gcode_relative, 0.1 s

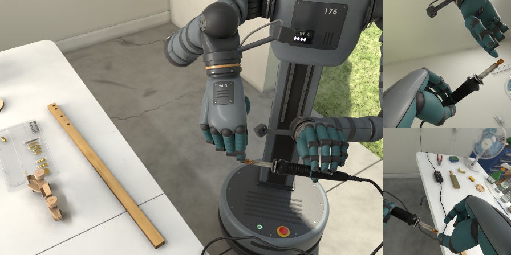R 561 -127 278, -9 23 -97, 100 6 -8, 11, tips 14 28 124, 15 66 125, 7 43 74, -10 40 66, -22 39 59. L 545 9 236, 99 13 -10, -10 0 -100, 15, tips 15 -30 124, 21 -61 125, 4 -60 126, -12 -58 122, -28 -57 109. Camera 1064 -104 771, -73 -17 -67, -22 98 0

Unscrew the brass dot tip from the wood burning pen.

T1 G91 G1 X1.3 Y0.8 Z1.0 A-0.4 B3.2 C-0.3 S11.0
T2 G91 G1 X0.3 Y0.5 Z0.0 A0.0 B0.0 C0.0 S0.8
